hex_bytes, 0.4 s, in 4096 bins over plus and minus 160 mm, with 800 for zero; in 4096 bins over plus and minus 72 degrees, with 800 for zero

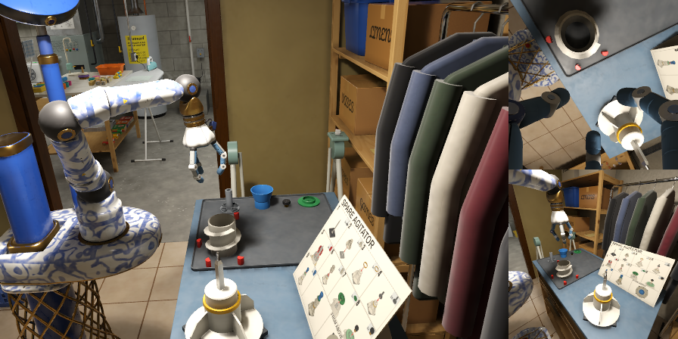R -159 476 1100, 13 99 -2, 60 -9 -79, 57, tips 0 -37 146, 32 18 146, -32 18 146. Base. Camera 803, -2 39 92, 100 4 0

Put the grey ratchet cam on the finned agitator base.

B0D53949E7058AD80697B800800800800800800800800800800800800
